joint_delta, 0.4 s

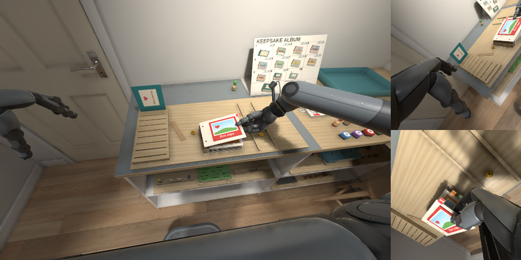R joints 28 90 -40 113 124 -59 106, 488 -245 106, 1 97 -25, 3 -25 -97, 0, tips 16 40 123, 24 55 124, 6 55 124, -14 43 56. L joints 67 146 -64 136 -48 46 164, 372 294 307, 0 1 -100, -94 34 0, 96, tips 17 13 122, 29 -106 123, 6 -107 125, -18 -107 121. Torso joints 673. Base. Head -8 52. Camera 125 -10 571, 61 -9 -79, -14 -99 0

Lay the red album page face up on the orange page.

R495488492493489506496501t504524489i499485493m500488493r500500500 Lt500500500i500500500m500500500r500500500 B500500500
